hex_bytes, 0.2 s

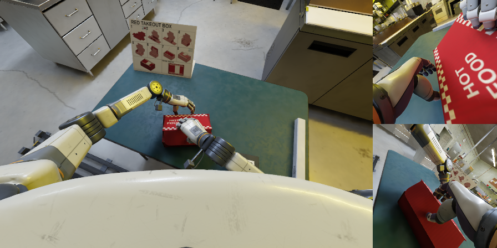R -9 572 256, -22 93 29, -56 -36 74, 53, tips 16 15 125, 21 84 126, 4 80 125, -13 78 122, -28 79 109. L -7 668 415, 23 96 -18, -97 21 -16, 62, tips 15 -8 124, 21 -86 126, 4 -86 125, -13 -86 121, -27 -88 109. Base. Head 0 62. Camera 1473, 0 88 47, 100 0 0

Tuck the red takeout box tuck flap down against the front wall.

7AA8458396777F37FD70B7FC7D08018008008008008288008008268008008008008027FF80680080080058F800800800800800800800800800800800800800800800800800800800800
